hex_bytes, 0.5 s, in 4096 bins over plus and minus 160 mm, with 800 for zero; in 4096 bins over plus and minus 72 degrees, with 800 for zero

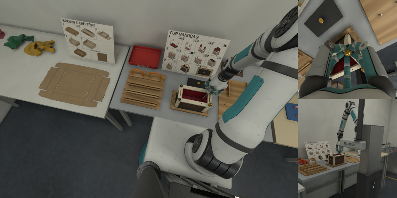R 404 786 399, 0 100 0, -24 0 -97, 22, tips 0 -20 146, 19 -7 145, 11 15 146, -11 14 146, -16 -5 146. Base. Camera 938, 0 92 39, 100 0 0

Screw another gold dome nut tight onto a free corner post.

7FE8067F77FE8025D9D3A80080380C7FC80580D8008008007F081680A7DF7FC80C800800800
